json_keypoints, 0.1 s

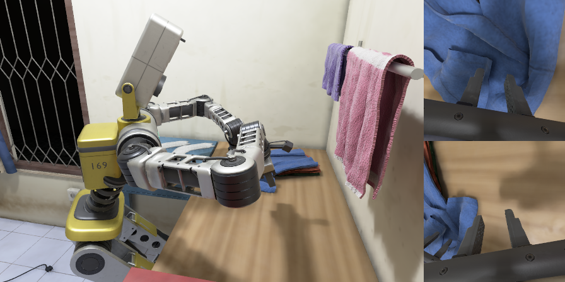R 456 -146 114, 43 24 -87, -13 -94 -32, 33. L 447 74 38, 27 21 -94, -76 -55 -34, 33. Base. Camera 69 -918 563, 22 91 -36, 97 -24 1
{"right": {"points": [403.6, -174.6, 218.0, 459.2, -121.4, 122.2, 452.3, -171.3, 105.2]}, "left": {"points": [413.8, 49.4, 151.1, 426.8, 59.5, 29.4, 466.8, 88.6, 47.4]}, "base": [0.0, 0.0, 0.000]}

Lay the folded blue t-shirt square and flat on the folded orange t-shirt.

{"right": {"points": [404.4, -174.2, 218.3, 459.7, -121.1, 122.2, 452.7, -171.1, 105.3]}, "left": {"points": [416.0, 51.0, 169.6, 426.2, 59.3, 47.4, 465.7, 89.8, 64.1]}, "base": [0.2, 0.1, 0.000]}
